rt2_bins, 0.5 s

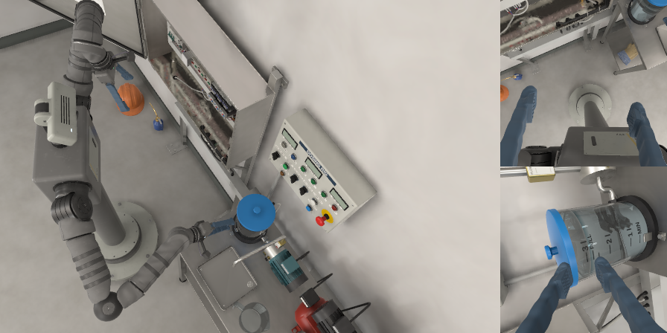R 618 -309 1004, 88 26 -41, -39 -12 -91, 32. L 270 94 1436, 31 0 -95, -14 -99 -4, 124. Camera 393 -787 2525, 22 43 -88, 97 -19 15

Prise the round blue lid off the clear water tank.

0 147 133 128 128 128 128 189 128 128 128 128 128 128 0
